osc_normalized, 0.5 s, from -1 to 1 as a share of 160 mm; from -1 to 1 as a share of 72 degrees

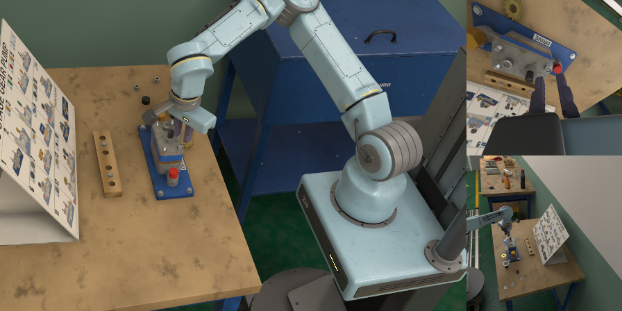R 492 -174 130, 0 1 -100, -61 79 0, 18. Camera 821 788 1071, -32 -65 -69, -94 28 17

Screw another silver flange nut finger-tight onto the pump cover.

[0.060, -0.401, 0.052, 0.001, -0.001, 0.341, 0.36]
